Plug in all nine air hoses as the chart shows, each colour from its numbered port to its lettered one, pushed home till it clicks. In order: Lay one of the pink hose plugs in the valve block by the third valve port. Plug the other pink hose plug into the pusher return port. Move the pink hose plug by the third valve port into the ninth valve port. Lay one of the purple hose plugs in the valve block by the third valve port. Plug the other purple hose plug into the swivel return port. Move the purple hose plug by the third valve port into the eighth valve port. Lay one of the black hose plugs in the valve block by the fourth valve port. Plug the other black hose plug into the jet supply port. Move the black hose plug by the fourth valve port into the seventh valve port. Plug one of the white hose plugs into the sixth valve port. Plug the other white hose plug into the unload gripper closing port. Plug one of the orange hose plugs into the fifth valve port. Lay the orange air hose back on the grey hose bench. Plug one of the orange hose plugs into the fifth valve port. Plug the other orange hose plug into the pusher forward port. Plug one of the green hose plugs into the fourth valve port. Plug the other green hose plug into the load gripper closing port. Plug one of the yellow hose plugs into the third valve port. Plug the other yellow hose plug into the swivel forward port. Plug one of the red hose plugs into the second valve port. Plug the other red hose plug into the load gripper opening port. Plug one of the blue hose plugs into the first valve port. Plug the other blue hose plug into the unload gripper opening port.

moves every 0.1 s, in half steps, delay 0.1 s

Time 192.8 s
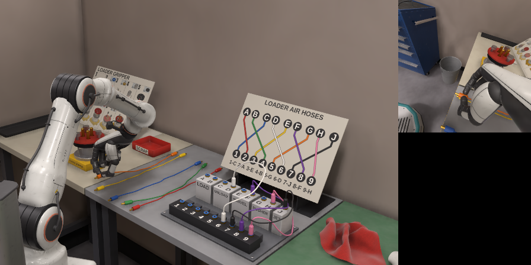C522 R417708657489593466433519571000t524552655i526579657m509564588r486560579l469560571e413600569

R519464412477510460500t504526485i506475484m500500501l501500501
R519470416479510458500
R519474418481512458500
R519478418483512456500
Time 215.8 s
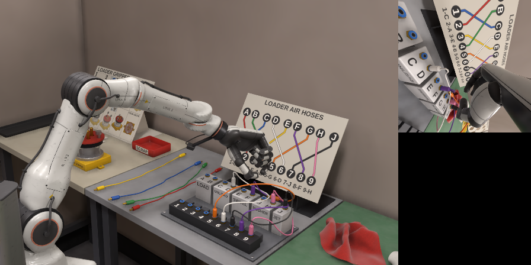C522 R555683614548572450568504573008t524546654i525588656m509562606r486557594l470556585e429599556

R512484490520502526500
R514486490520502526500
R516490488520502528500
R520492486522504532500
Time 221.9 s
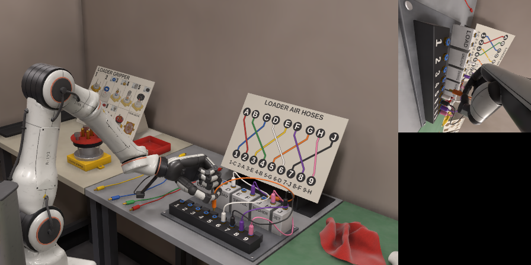C522 R520688597578538450554500584000t526557652i528572653m509561596r486558586l470557577e406589539

R524382502t503521488i504480488m500500496r499501496l500501497
R534384502t503522487m500501496r499501496l500501497
R542388503r499501497
R554394503502500500500t503523487m500502498r500502498l500501498
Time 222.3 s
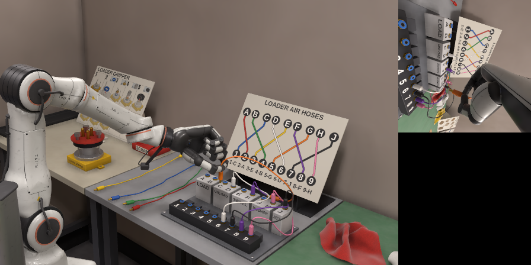C522 R526663598577539450554500584000t525557653i527572654m509562591r486559581l469559573e400588531

R562396505m500502498
R570406505r500502499
R574410507i505479487
R570408507
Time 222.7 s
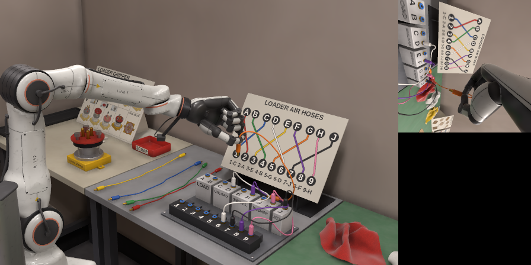C522 R540642599577540450555500584000t525557653i527572654m509564589r486561579l469559572e403588533

R562400507
R550398507t503524487i505479486
R542394507
R532392506
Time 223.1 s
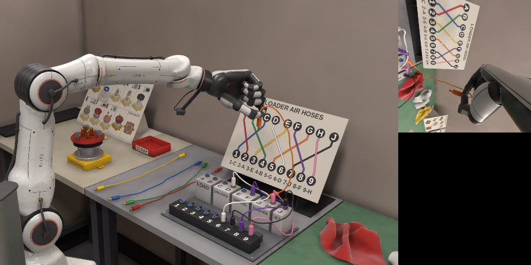C522 R553620600577540450555500584000t525557653i527571655m509564589r486561579l469559572e410589538

R526388506t503524486i505478485
R520390506
R514394504
R510400504
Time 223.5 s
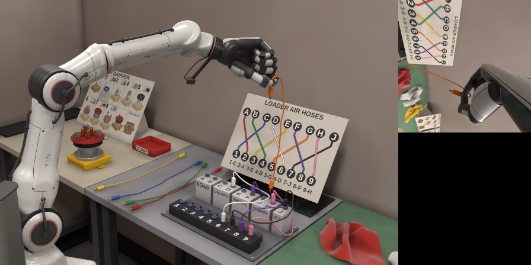C522 R559596602577540450555500584000t525557654i527572655m509564589r486561579l469559572e416591543

R506414504
R502434504
R500450502
R498470500
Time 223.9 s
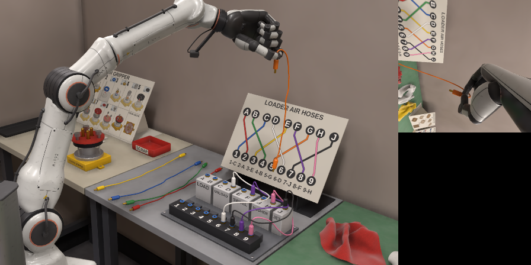C522 R560580603577540450554500584000t525557654i527572655m509564589r486561579l469559572e423594549

R498488498
Rt503523487i504479487
Rt502519490i503483490m500501499r499501498l500501499
R498498498500500498500t502515493i503487493m500501497l500501498
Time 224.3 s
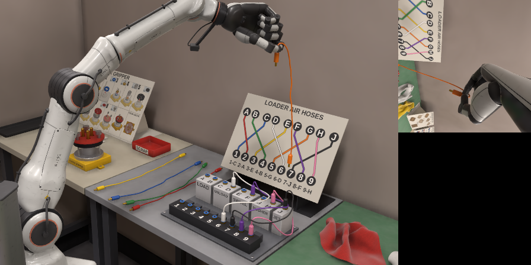C522 R560577603577540450554500584000t525557654i527572655m509564589r486561579l469559572e423594549

Rt501511495i502490495m500501498r500502498l500501499
Rm500499500r500501500
Ri501489494m500499502r500500501l501499501
Rt500513493
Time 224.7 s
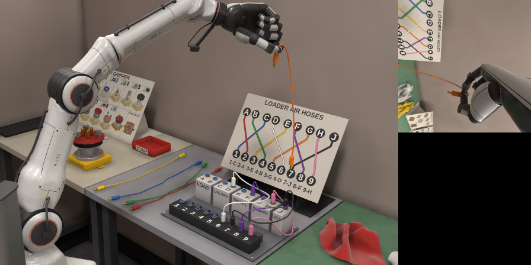C522 R560577603577539450554500584000t527556655i534571656m509564587r486562578l468561571e423594549

Rt499512494l501499501
Ri495491494m500500501
hold
Rt500512494i496490493
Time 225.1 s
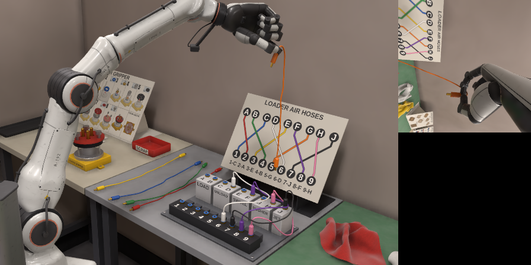C522 R560577603577539450554500584000t525557654i531572656m509564589r486561579l469560572e423594549

Ri500488493
Rt503513493i502487492
Rt503510495i502490494m500500501r500499501l501500501
Rt503507497i502493496m500499503r500499503l501499503
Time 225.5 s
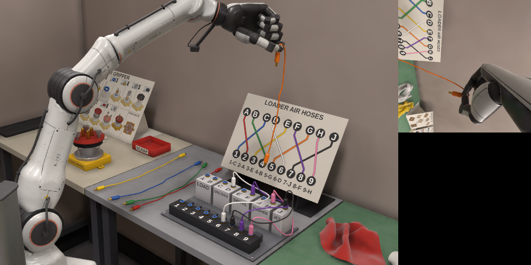C522 R560577603577539450554500584000t523557654i527572656m509564589r486561579l469560572e423594549

Rt502504499i501496498m500499505r500498504l501498504
Rm500499507r500498505l501498505
Rt502504498m500499506r500498505l501499504
Rl501499503
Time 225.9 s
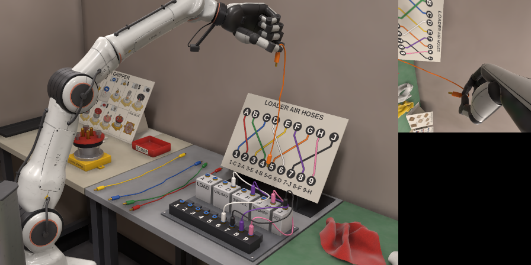C522 R560577603577539450554500584000t523556655i527573657m509563595r486559584l469557577e423594549

Rm500500502r500500502
Rm500500502r500500502l501500501
Rl501500501
hold
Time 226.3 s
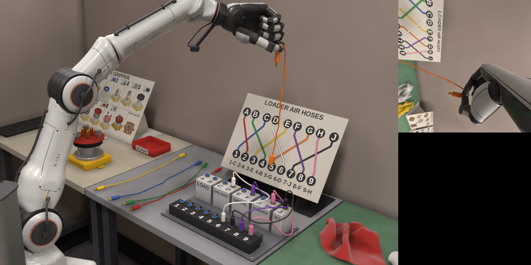C522 R560577603577539450554500584000t522556655i527573657m509562599r486558588l470557579e423594549

hold
hold
hold
hold
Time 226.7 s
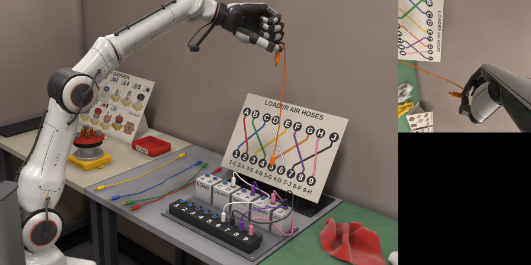C522 R560577603577539450554500584000t522556655i527573657m509562599r486558588l470556580e423594549

hold
hold
Rr500500499
hold
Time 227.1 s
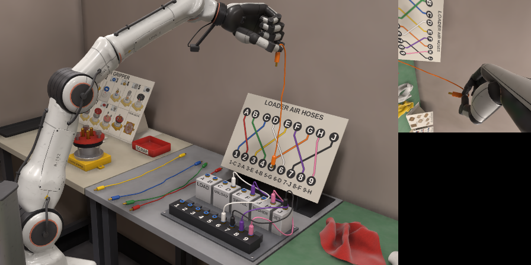C522 R560577603577539450554500584000t522556655i527573657m509562599r486558588l470556580e423594549

hold
hold
hold
hold
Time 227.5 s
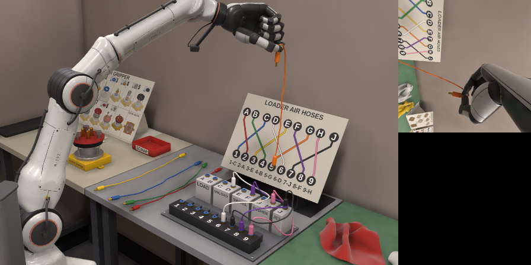C522 R560577603577539450554500584000t522556655i527573657m509562599r486558588l470556580e423594549

hold
hold
hold
hold
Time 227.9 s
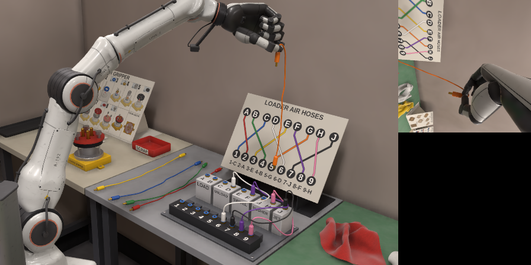C522 R560577603577539450554500584000t522556655i527573657m509562599r486558588l470556580e423594549

hold
hold
hold
hold
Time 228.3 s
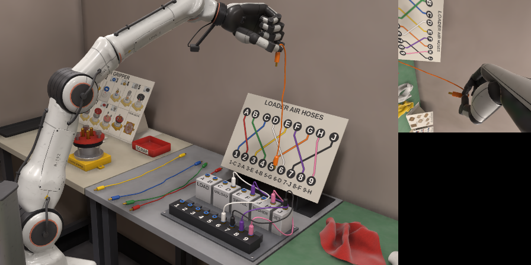C522 R560577603577539450554500584000t522556655i527573657m509562599r486558588l470556580e423594549

hold
hold
hold
hold
hold
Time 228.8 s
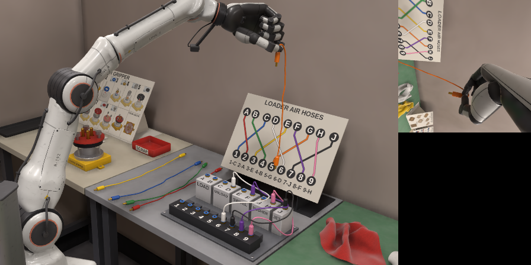C522 R560577603577539450554500584000t522556655i527573657m509562599r486558588l470556580e423594549

hold
hold
R478498520
R457500545500498500500
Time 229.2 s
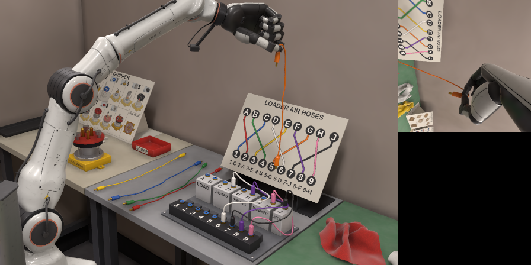C522 R559577604577539450554500584000t522556655i527573657m509562599r486558588l470556580e422594549

R437500569500490500500
R427500579500484500500t503505498i501495497m500500499l500500499
R417500589500476500500t503506498i501494497r500500499
R411502597500470500500t503506497i501493496m500500498
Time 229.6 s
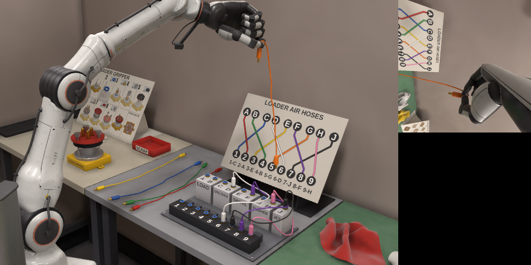C522 R544578623583539459544500590000t523556655i527573657m509562598r486558587l470556579e416592549

R411502597500468500500t503507497r500501498l500501499
R413502599500464502500m500500498
R417502597502462502500t503508496i501492495
R421502593502460502500t503509496
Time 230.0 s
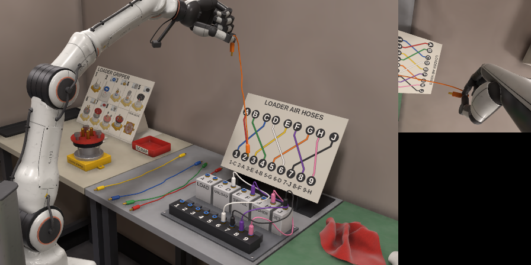C522 R526579646591538481520500598000t522556654i527572657m509562596r486559586l469557578e410591547

R423500593502458502500i502491495
R423502593502458502500m500500501
R427504593502458502500t503510495i502491494
R433504591502458502500i501490494
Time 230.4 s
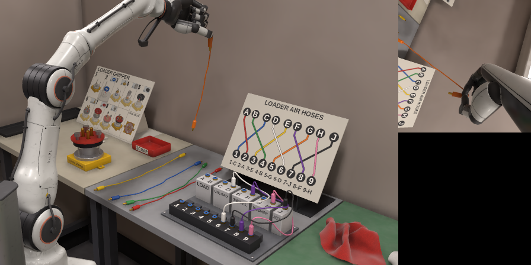C522 R509580668592539509490501599000t523556654i527572657m509562597r486559586l469557578e409591548

R439506593502458500500t503511495
R441512597502460500500i503489493
R449524601502460502500t504512495
R455534603502462502500t503512494i501488492m500500499
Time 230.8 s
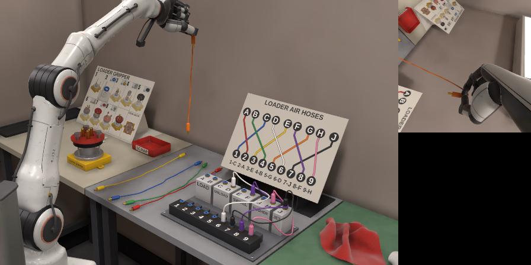C522 R496583692585539535462501592000t526557654i535571657m509562597r486559586l469557578e412594556

R469546600502464500500t501513493i495490493l501500499
R479556602502466500500i497488492
R497572600502468500500t504513493i502486491r499500499
R511580592504472500500t505514493i503486491m499501499
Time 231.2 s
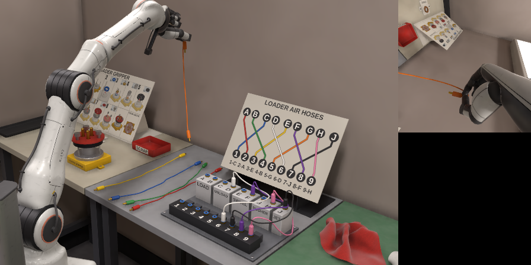C522 R490596715574540554441502581000t521557654i527572656m510562596r486559585l470557577e419602570

R521580580504480500500t505515493l500500499
R523580562502488500500i502485490r500501499
R506584526500494502500t505516492m500500499
R486588486498496506500i503484490
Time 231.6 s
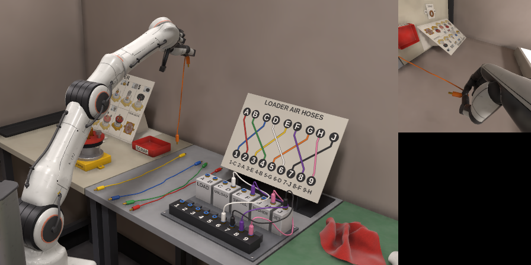C522 R493615729568541560433501575000t522557654i528572657m509563595r486559584l469557576e425610579

R463588456488498514500t505517491i503483489r500500499l501501499
R455594445478498522500m500500499
R445588439470498528500t506518490i504482488r500500499
R443576433468498532500m500500499
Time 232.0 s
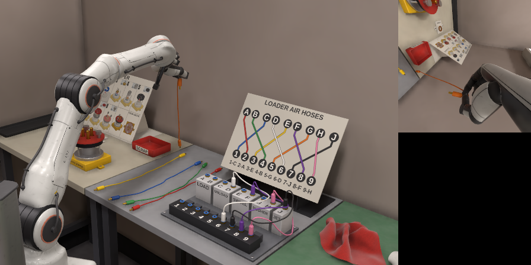C522 R483635718560557555432501573000t521557654i527572657m509563594r486559583l469558576e420602570

R439562431466498534500t506519490m500500499r500501499l500500499
R439556431462498536500i504481487
R441552431460498539500t506520489m500500499r500500499
R447550435462498536500i504480486r500500499
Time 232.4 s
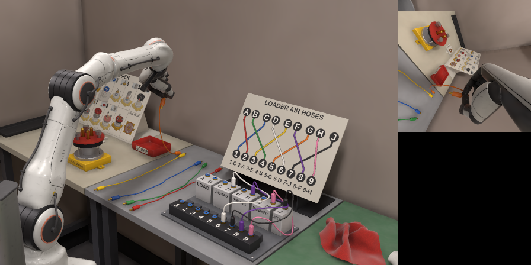C522 R469650703542582539430501572000t522557654i527572656m509563593r486560582l469558575e418600567

R449556437460500537500t506521489m500501499
R449564439460500539500t506522488i504479485m500501499r499501499l501501499
R453570445460498539500m500500499
R455578447460498537500t506522487i504478484m500500499r500501499
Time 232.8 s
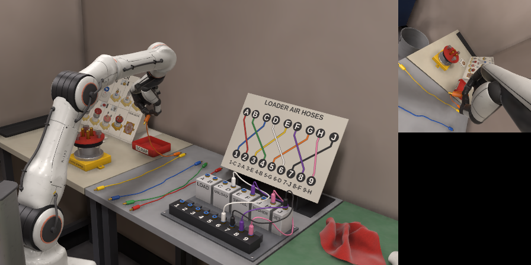C522 R456664689517597516429501570000t522558654i527572656m509564592r485561582l469559574e421602570

R457588449460498537500t506523487m500500499r500500499l500500499
R461594450462498536500i505477484
R463604454464498536500t507524486i505477483m500500499r500500499
R463612456466498532500r500501499
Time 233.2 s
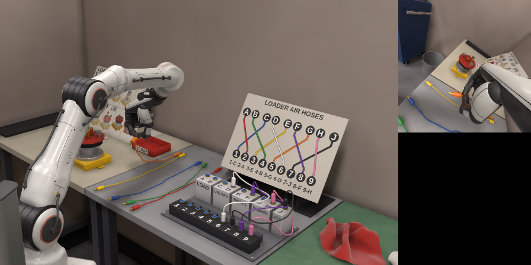C522 R445685677491599490427501568000t521558654i527572656m509564590r486561581l469559573e426608577

R467612458470500528500i505476483m500500499
R469606460476500522500t507525486
R474596466486500514500t507523487i505478484m500501499r500500499l500501499
R478578472494500506500t506519490i504481487m500501498r499501498
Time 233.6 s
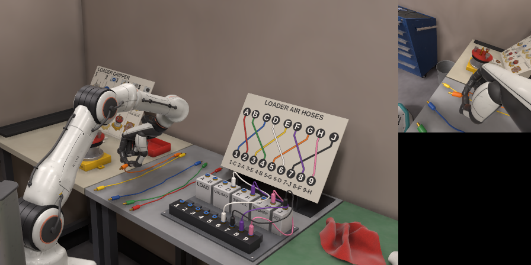C522 R437708668475593473427500568000t521558654i527572657m509564589r486561580l469559573e430616583

R484560478t506521488i504479485m500500499
R488546484t507524486i505477483r500500499
R494524492t506521488i504479485
Rt507524486i505477483
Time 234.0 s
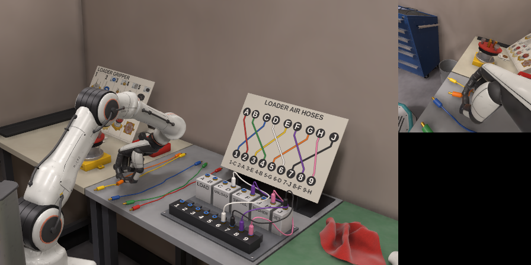C522 R435719665475593472427500568000t522558654i527572656m509564588r486561579l468560572e430617584

Rt506520489i504480486
Rt505516492i503484490m500501498r499501498l500500499
Rt504512495i502488493
Rm500500499r500501499l501500500
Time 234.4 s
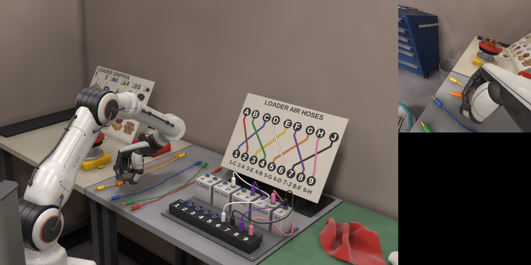C522 R435719665475593473427500568000t522557654i528572657m509565587r485562578l468560571e430616584

Rt504511495m500500501r500500501
Rt503512494i500488492m500499502
R498500498t503512494
R494504496l501499501
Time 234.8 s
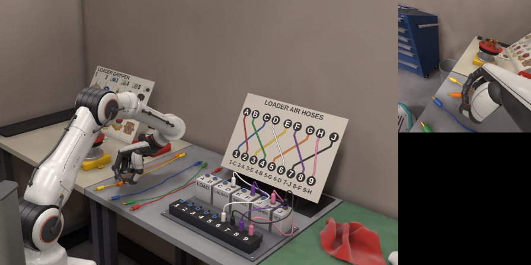C522 R435719665475593473427500568000t522557654i529572657m509564588r486562579l468560571e430616584

R492508494
R494508494
R494508494
R494508494
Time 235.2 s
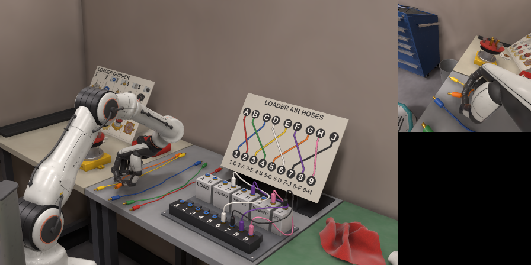C522 R433721664475593472427500568000t522557654i528572657m509564589r486562579l469559572e430616584

R494506494
R494506494
R494508496
R496508496
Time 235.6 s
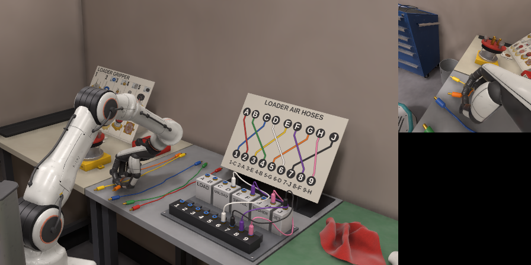C522 R432723663475593473427500568000t522557654i528572657m509564589r486562579l469559572e430616584

R498508498
R500506498
R500506498
R500506498
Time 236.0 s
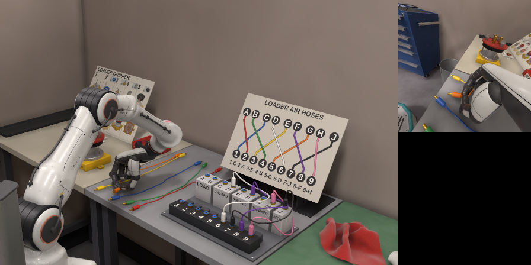C522 R432725663475593472427500568000t522557654i528572657m509564589r486562579l469559572e430617585

R500508498
R500498498t504513494i501487492
Rt504515493i501485490
Ri502485490
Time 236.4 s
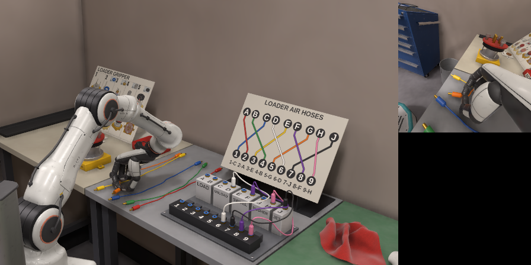C522 R432725663475593473427500568000t522557654i528572657m509564589r486562579l469559572e430617585

hold
hold
Rt505512494i503487492m500500501
Rt504509496i502490494m500500502r500499501l501500501
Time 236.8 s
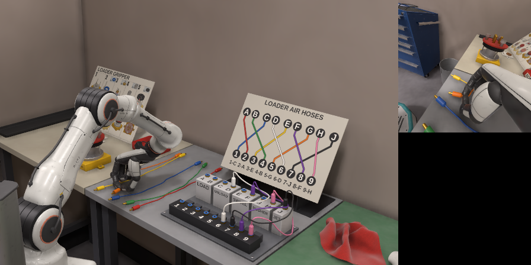C522 R432725663475593473427500568000t521557654i527572657m509564589r486562579l469559572e430617585

Rt504508497i502492495r500499502l501499502
Rt504502498i501499497m500501504r500500504l501498504
Rt503494500i499509499m500499506r500498505l501498504
Rt503489501i498515500m500496512r500498507l500499507
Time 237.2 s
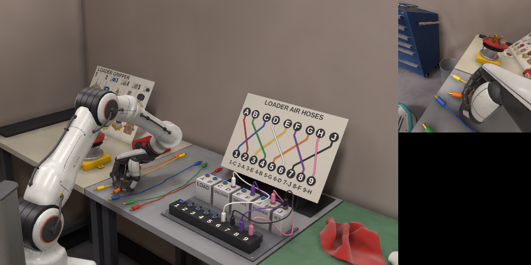C522 R432725663475593473427500568000t522556654i527575656m509564593r486560583l469557576e430617585

Rt502489501i497514500m500499507l500499505
Ri498507500m500500503
Ri500501500m500500503r500500503l501500502
Rt500499500m500500503r500500503l501500502
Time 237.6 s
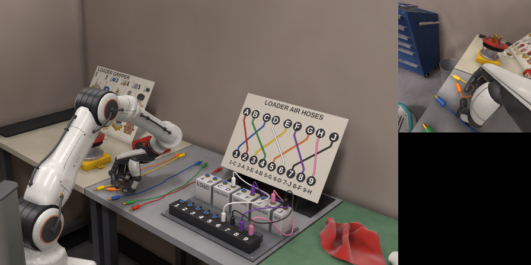C522 R432725663475593473427500568009t524545654i525588656m509561601r486559589l469556581e430617585

Rt500501500m500500503r500500503l501500502
Rm499501503r500499502l500500502
Rr500499502l500499502
R500496500m500500501
Rr500499501
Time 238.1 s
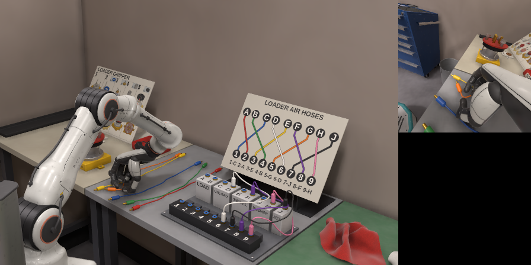C522 R432725663475593473427500568008t525546654i525588657m509562605r486558593l469555584e430617585

Rl501500500
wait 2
R498486496500512500500
R498474496500526500500
R500476494500538500500
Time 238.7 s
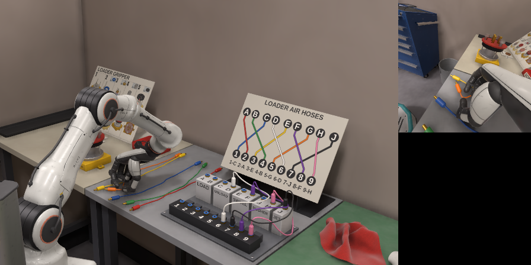C522 R432723663473593474431500573008t525546655i525588657m509562605r486557594l470555585e429613581

R502488494500548500500
R500492492502552500500
R498492492502552500500
R498492492502550500500
